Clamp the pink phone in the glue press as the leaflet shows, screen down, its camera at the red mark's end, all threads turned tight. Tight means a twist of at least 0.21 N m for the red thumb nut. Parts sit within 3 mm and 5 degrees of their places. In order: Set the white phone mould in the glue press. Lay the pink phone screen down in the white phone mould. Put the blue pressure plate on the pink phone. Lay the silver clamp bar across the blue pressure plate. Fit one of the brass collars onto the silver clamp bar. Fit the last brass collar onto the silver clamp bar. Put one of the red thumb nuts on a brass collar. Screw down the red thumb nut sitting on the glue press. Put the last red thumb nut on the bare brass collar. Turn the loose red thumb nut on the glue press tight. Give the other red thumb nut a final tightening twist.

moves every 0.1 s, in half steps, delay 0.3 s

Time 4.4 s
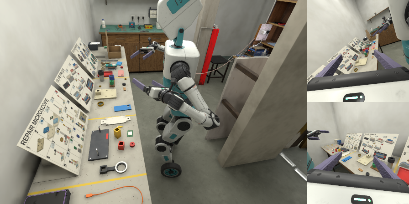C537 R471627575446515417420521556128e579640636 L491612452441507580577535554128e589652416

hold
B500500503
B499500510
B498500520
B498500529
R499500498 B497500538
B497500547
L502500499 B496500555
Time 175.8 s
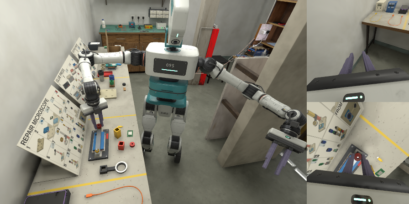C537 R428672416500600499580500560033e402597487 L631652342449560438422499563035e658625458

hold
R501500502500454500500
R501500502500408500500
R498500501500394500500
R498502501500394500500
R500500500498394501500e500496500
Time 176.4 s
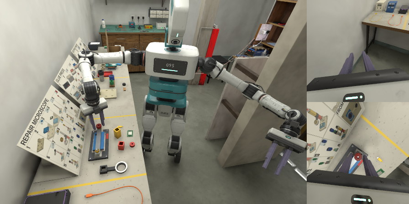C537 R428672416500600500571500570042e402598487 L631652342449560438422499563035e658625458

R500500500498394501500
R500500500498394501500
R500500500500394500500
R500500500500392500500
R502500499498392501500
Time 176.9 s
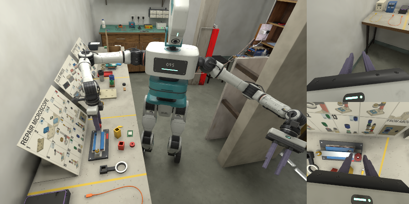C537 R428672416501600500477501597042e402598487 L631652342449560438423499563035e658625458

R500500500498394501500e501492502
R500500500500394500500
R499498498500394500500
R500500500500394500500
R500500500498394501500
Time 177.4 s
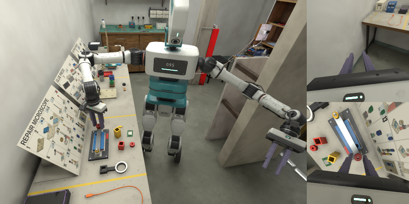C537 R428672416500600499405501530042e402598487 L631652342449560438422499563035e658625458

R500500500498394501500
R500500500500394500500
R500500500500394500500e500498500
R500500500500394500500
R500500500500392500500
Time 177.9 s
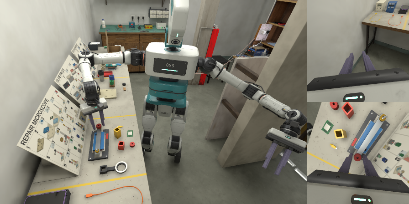C537 R428672416500600499425500434042e402599487 L631652342449560438422499563035e658625458

R500500500500392500500
R500500500498394501500e501494497
R500502500498394501500
R500500500498394501500
R500500500500394500500
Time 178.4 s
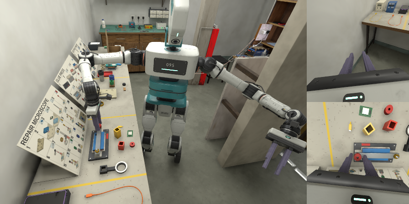C537 R428672416501600500518500402042e402599487 L631652342449560438423499563035e658625458

R500500500501394502500
R500500500501394502500
R500500500500400500460
R500500500500430500460e501494502
R500500500498464501460
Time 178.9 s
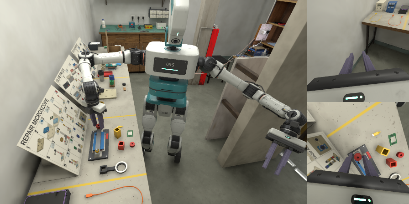C537 R428672416501600500593499464042e402599487 L631652342449560438423499563035e658625458

R500498500498486501500
hold
R500500500500500500472
hold
hold
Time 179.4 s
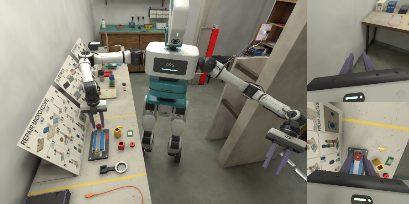C537 R428672416500600499598500519028e402598487 L631652342449560438422499563035e658625458

hold
R500500500502546499500
R500500500502592499500
R500500500500606500500
R500500500499606498500
R500500500499606498500e501492502
R500500500501606497500
